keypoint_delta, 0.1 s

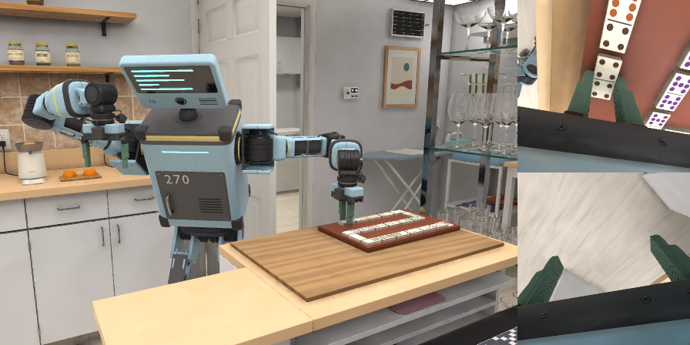R -466 208 1270, 0 100 0, 99 0 -15, 110. L 296 428 1390, 0 100 1, 49 1 -87, 26. Base. Camera 470, 0 18 98, 100 1 0

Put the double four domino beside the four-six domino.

L500502500505500492495500509 B500500500
